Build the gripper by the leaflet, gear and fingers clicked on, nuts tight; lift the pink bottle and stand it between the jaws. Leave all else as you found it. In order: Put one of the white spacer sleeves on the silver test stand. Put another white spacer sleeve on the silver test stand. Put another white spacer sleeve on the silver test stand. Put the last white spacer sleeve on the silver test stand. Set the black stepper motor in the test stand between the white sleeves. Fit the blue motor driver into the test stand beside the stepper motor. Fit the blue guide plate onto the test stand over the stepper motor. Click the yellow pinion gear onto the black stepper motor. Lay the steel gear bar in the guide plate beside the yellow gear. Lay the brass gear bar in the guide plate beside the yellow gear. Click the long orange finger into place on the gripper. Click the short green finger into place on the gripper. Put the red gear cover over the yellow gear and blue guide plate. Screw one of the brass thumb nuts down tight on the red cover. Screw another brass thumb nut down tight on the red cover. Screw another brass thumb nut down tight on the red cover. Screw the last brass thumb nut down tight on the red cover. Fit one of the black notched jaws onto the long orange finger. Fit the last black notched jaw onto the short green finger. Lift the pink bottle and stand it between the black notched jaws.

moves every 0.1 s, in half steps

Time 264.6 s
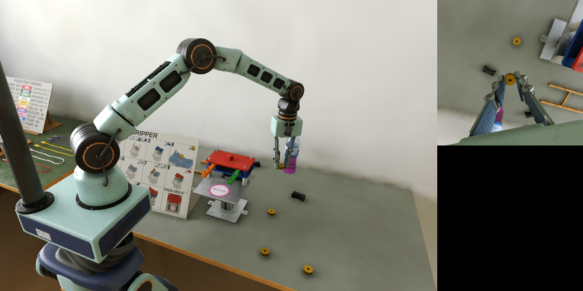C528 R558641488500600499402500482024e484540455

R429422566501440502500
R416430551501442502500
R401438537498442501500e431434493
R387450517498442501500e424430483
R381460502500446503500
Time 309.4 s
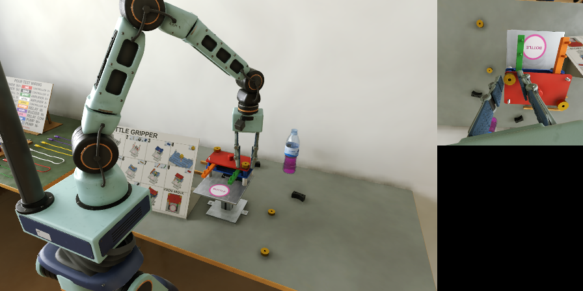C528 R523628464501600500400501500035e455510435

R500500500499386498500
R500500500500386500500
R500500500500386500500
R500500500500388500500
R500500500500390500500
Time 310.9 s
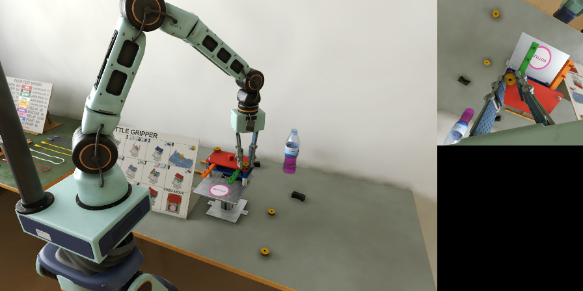C528 R523628464501600499401501483024e456510434

R500500500502614499500
R499500498502614499500
R499500498500612500500
R497500500500614500500
R497500500500614500500
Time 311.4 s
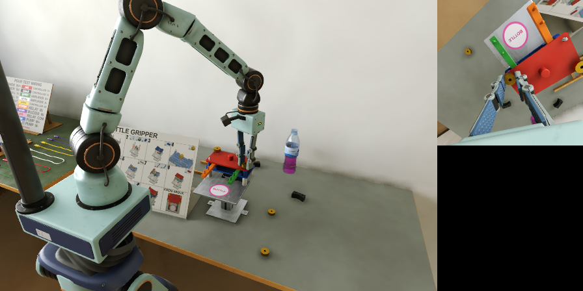C528 R523628464501600500438501578024e453510438

R497500500501614502500e495502511
R497500500501614502500
R498500501500612500500
R498500501500612500500
R498500501503614500500
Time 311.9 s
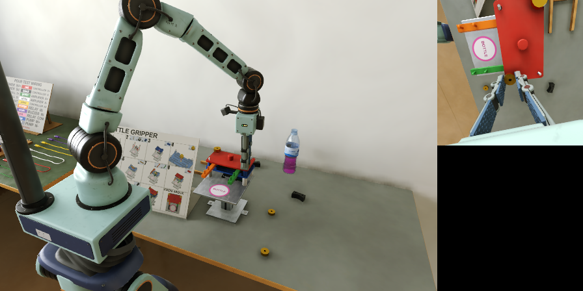C528 R523628464501600499538500592024e452511443

R498502501503614500500
R498502501502614499500
R498502501500614500500
R498502501502614499500
R498502501502614499500
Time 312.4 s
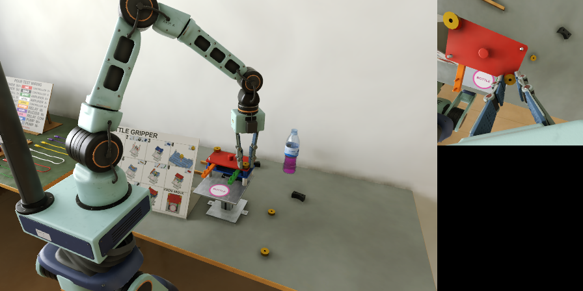C528 R523628464501600499598499522024e449511448

R498502501500614500500
R500502503500614500500
R500502503500612500500
R501502502502598499500
R501502502502580499500
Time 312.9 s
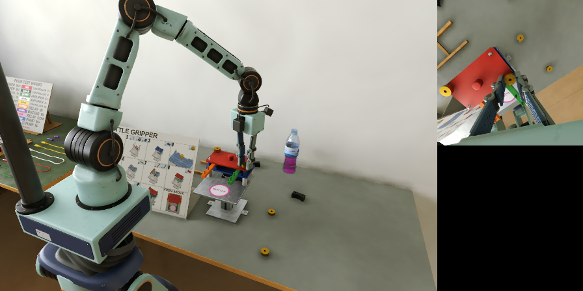C528 R523628464501600499564499423024e447514456

R501502502500548500500
hold
hold
hold
R501502502500466500511
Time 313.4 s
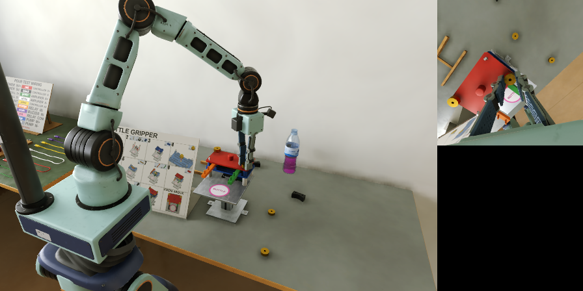C528 R523628464501600499554499416024e446514458

R501502502500430500500
R500500500500406500500
R499498498500392500500
R499498498500386500500
R500500500500386500500
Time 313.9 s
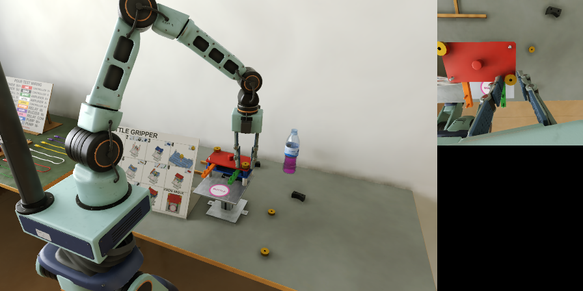C528 R523628464501600500600499494035e448512451

R500500500500386500500
R500500500500386500500
R500500500500386500500
R500500500499386498500
R502500499499388498500
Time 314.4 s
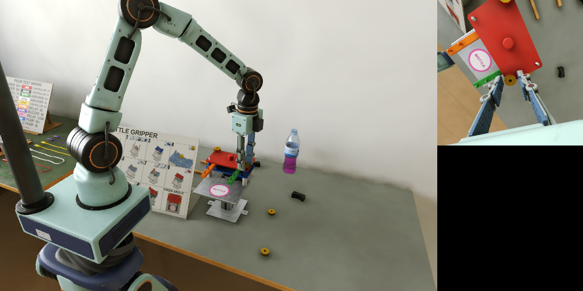C528 R523629464502600500553499585035e451511444

R500500500498388501500
R501498502498388501500
R500500500500386500500
R500500500500384500500
R500500500500386500500
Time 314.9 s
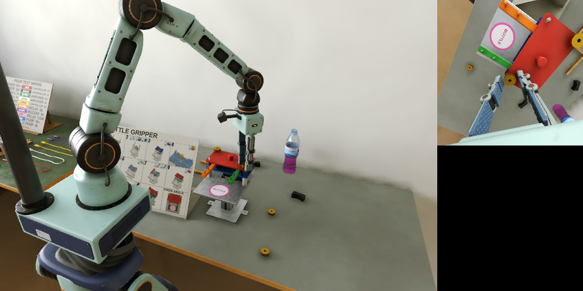C528 R523629464501600500461501592035e453510439

R500500500500388500500
R499500498500386500500
R500500500500384500500
R500500500499386498500
R500500500497386500500
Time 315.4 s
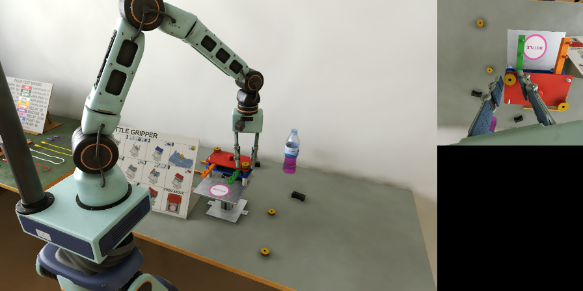C528 R523628464502600500400502500035e455510435

R500500500498388501500
R500500500500386500500
R500500500500386500500
R500500500500388500500
R500500500500390500500
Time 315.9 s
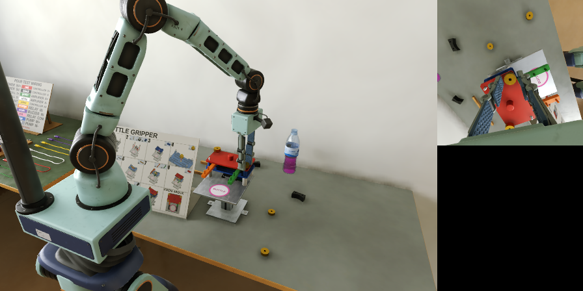C528 R523628464501600500451500413035e457510430

R500500500500402500500
R500500500500424500480
R500500500500486500500
R500500500500548500500
R500500500500588500500
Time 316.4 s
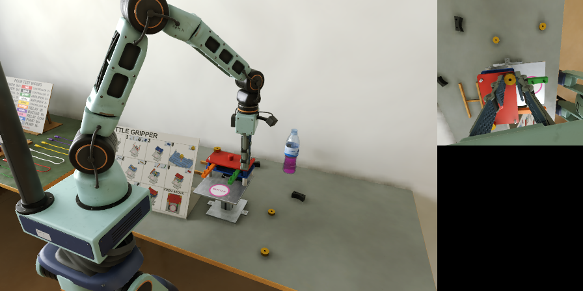C528 R523628464501600500466500406024e458510429

R500500500500608500500
R500500500500612500500
R500500500500614500500
R500500500500614500500
R500500500502614499500
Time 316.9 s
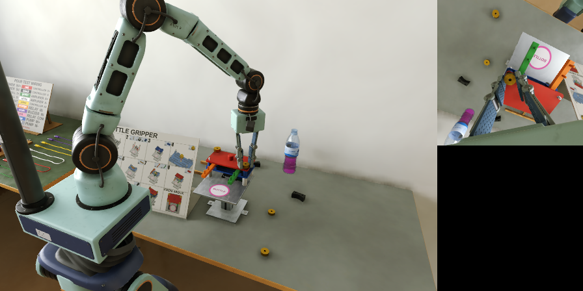C528 R523629464501600499401501483024e456510434

R499500498502612499500
R499500498500614500500
R499500498500614500500
R497500500500614500500e495500511
R497500500500614500500
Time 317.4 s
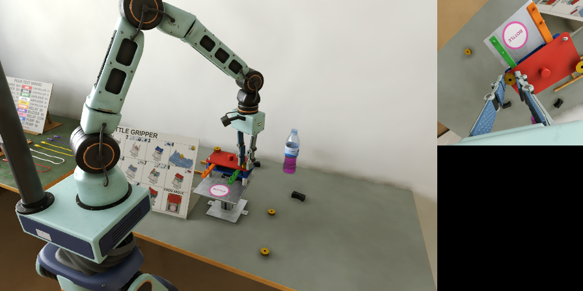C528 R523629464501600500430501572024e454510438

R497500500501612502500
R497500500501614502500
R497502500501614502500
R498502501503614500500
R498502501502614499500
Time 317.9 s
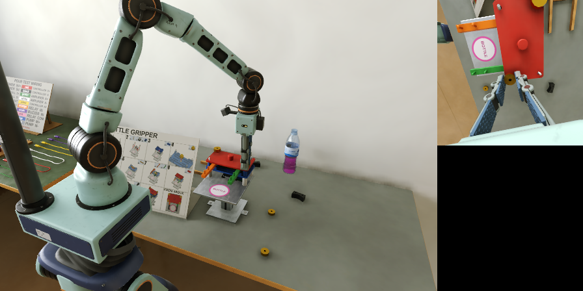C528 R523629464501600499529500596024e452510442

R498502501500614500500
R498502501501614502500
R498502501503614500500
R498502501502614499500
R498502501500614500500
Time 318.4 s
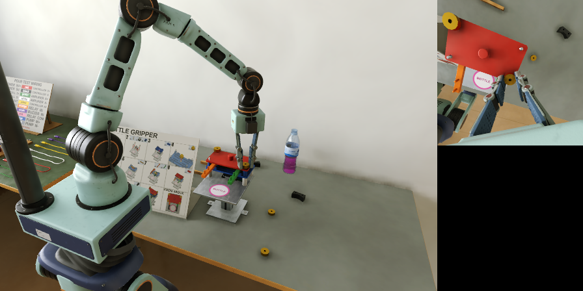C528 R523629464501600500599499510024e450511448

R498502501500612500500
R500502503500612500500
R500502503500612500500
R500502503500600500500
R501502502502582499500
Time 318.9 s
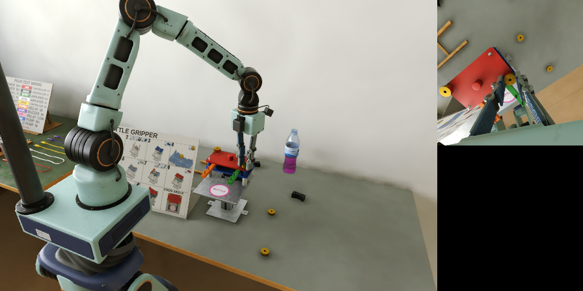C528 R523629464501600499563499423024e447514456

R501502502502548499500
hold
hold
hold
R501502502500466500511
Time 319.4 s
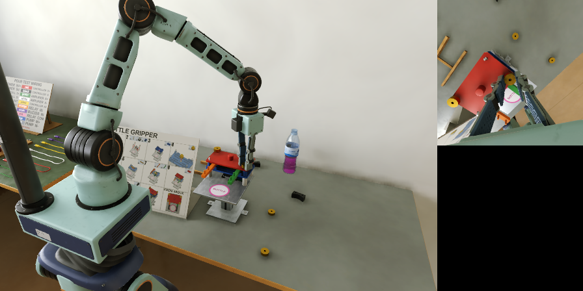C528 R523629464501600499552499414024e446514457

R501502502500430500500
R500500500500406500500
R499498498500392500500
R500500500500388500500
R502500499500386500500
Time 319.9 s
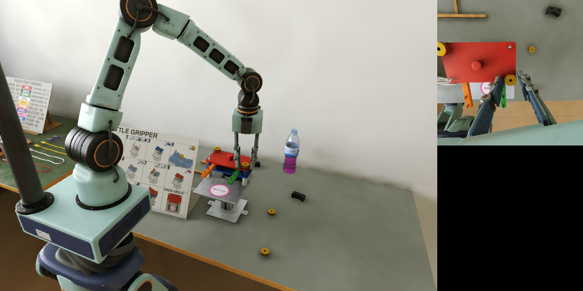C528 R523629464501600500600499494035e449512451

R502498499499386498500
R500500500499388498500
R498500501500386500500
R500500500498386501500
R500500500498388501500
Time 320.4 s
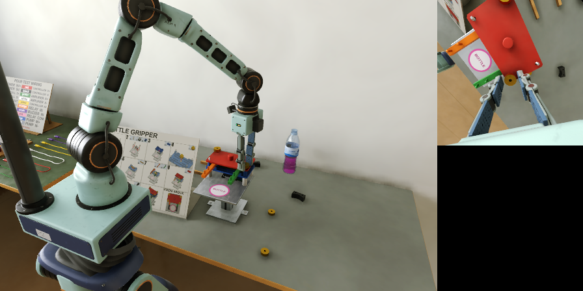C528 R523629464501600499553500585035e451511445

R500500500500386500500
R500500500500386500500
R500500500500388500500
R500500500500386500500
R500498500500386500500
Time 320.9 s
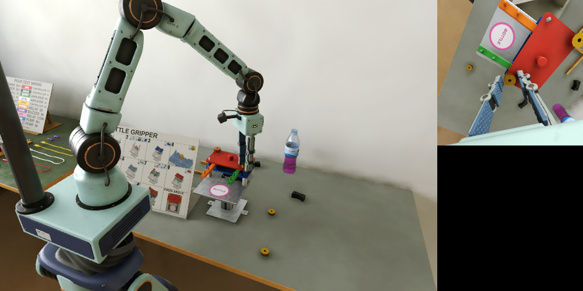C528 R523629464501600500461501592035e453510439

R500500500498386501500
R500500500497386500500
R500500500500386500500
R500500500500386500500
R500500500500386500500
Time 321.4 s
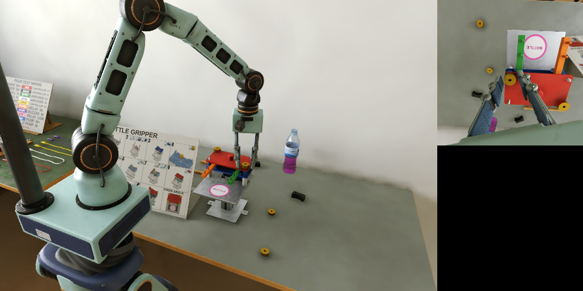C528 R523629464501600500401501511035e455510435

R500500500500386500500
R499500498500386500500
R500500500500386500500
R500500500499386498500
R500500500499388498500
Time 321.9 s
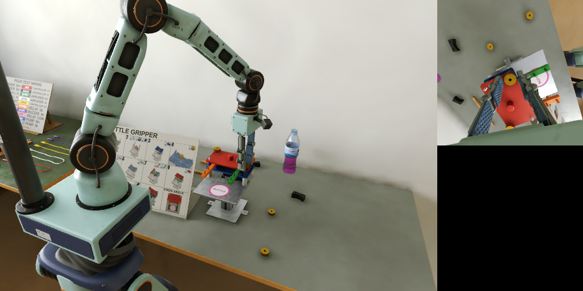C528 R523629464501600500443501418035e457510430

R500500500498400501500
R500500500498424501480
R500500500500486500500
R500500500502550499500
R500500500502590499500
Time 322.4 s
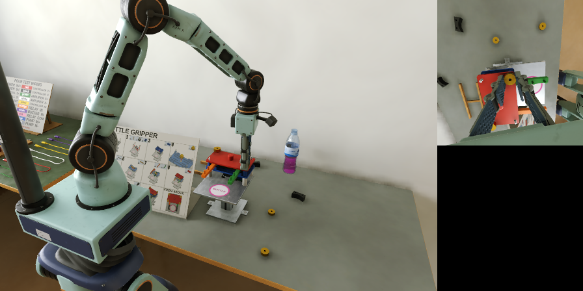C528 R523629464501600500466500406024e458510429

R500500500500606500500
R500500500500612500500
R500500500500612500500
R500500500500616500500
R500500500502614499500
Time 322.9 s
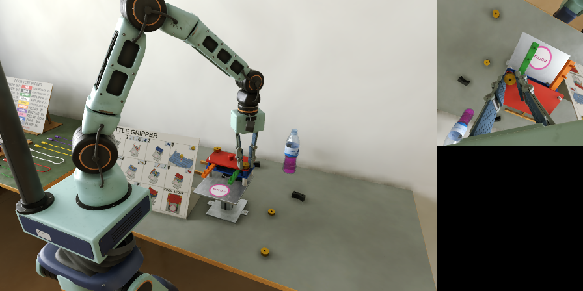C528 R523629464501600499401501484024e456510434

R499500498502614499500
R499500498502614499500
R499500498500614500500
R499500498501614502500
R497500500501614502500
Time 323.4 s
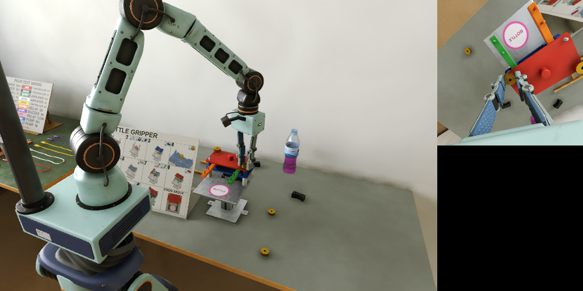C528 R523629464501600500429501571024e454510438

R497502500501616502500
R497502500501614502500
R497502500501612502500e495500511
R497502500501612502500
R498502501503614500500
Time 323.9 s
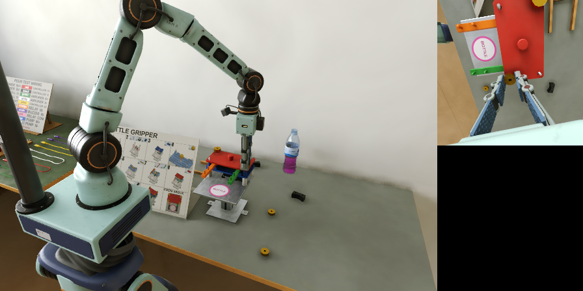C528 R523629464501600499539500592024e452510443

R498502501502614499500
R498502501500612500500
R498502501500614500500
R498502501502616499500
R498502501502614499500
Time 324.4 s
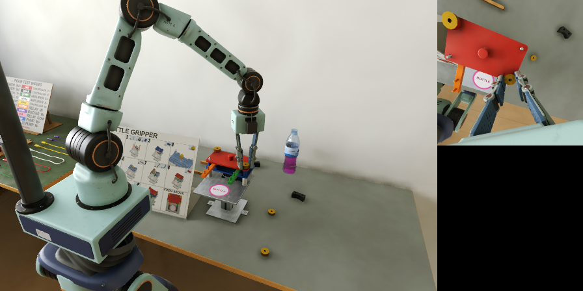C528 R523629464501600499598499521024e450512448

R500502503502612499500
R500502503500614500500
R500502503502612499500
R500502503502600499500
R501502502500580500500
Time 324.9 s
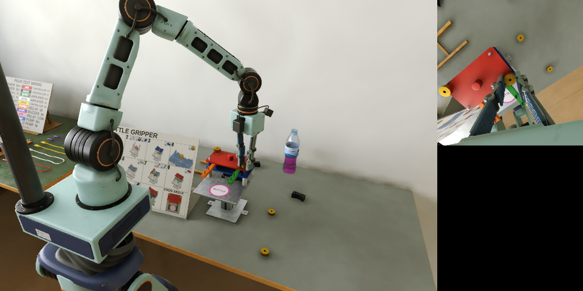C528 R523629464501600499564499423024e447514456

R501502502500548500500
hold
hold
hold
R501502502500466500511
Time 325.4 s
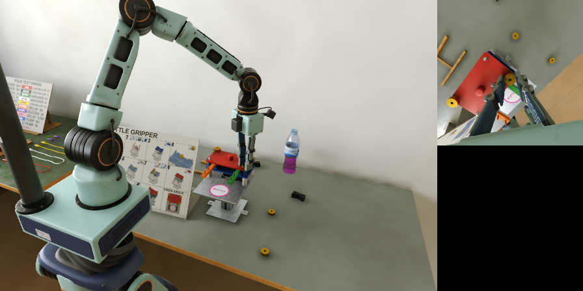C528 R523629464501600499554499416024e447514458

R501502502500428500500
R501502502500402500500
R500500500500388500500
R500498500500382500500
R500498500500382500500
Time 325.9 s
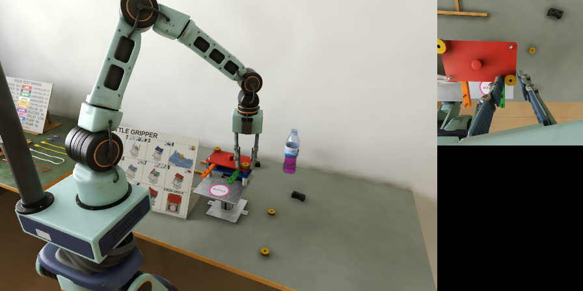C528 R523629464501600500599499487035e449512451

R500498500500382500500
R500500497500382500500
R502500499499382498500
R500500500499382498500
R498500501500382500500
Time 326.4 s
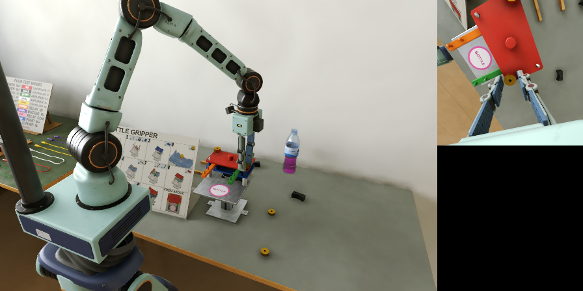C528 R523629464502600500546500589035e451511444

R500500500498382501500
R500500500498382501500
R500500500500380500500
R500500500500382500500
R500500500500384500500
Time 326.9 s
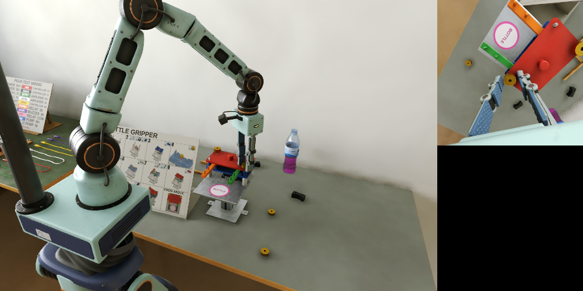C528 R523629464501600500451501587035e454510439

R500500500500382500500
R500500500499382498500
R500500500497382500500
R500500500498382501500
R500500500500382500500
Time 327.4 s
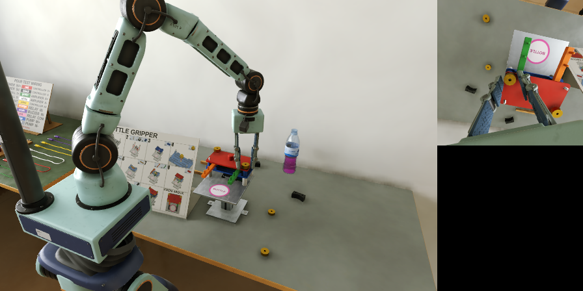C528 R523629464501600499400501495035e456510434

R499500498500380500500
R500500500500380500500
R500500500498384501500
R500500500500398500500
R500500500500420500480
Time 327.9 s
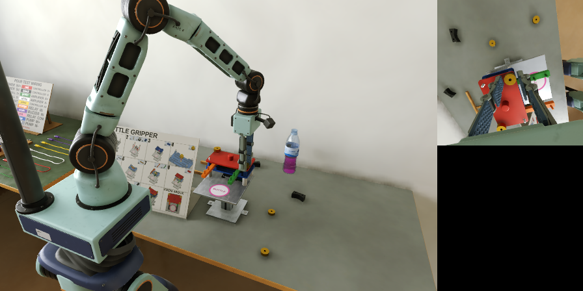C528 R523629464501600500463500407035e458510429

R500500500500484500500
R500500500500552500500
R500500500500594500500
R500500500500612500500
R500500500500618500500
